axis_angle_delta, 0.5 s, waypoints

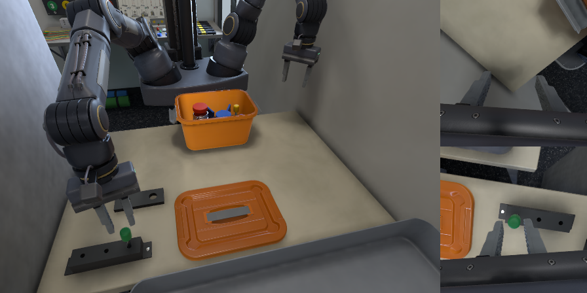R 711 -314 133, 20 3 -98, 14 -99 -1, 30. L 360 302 207, 0 0 -100, -81 -59 0, 65. Base. Camera 1025 -209 557, -72 25 -64, 32 95 1

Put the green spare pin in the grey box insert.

right position: 0.1 0.0 -3.0; gripper: 3.8
left position: 0.0 0.0 0.0
base: 0.0 0.0 0.0
